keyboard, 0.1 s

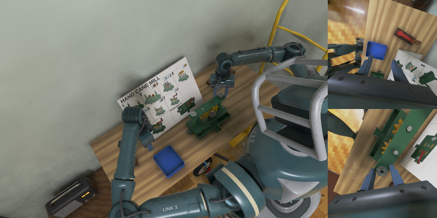R 165 897 681, -1 100 -9, -99 1 17, 40. L -183 797 386, 0 100 0, -60 0 80, 52. Base. Camera 1053, -11 82 56, 99 14 0

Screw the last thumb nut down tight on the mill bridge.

R> i2
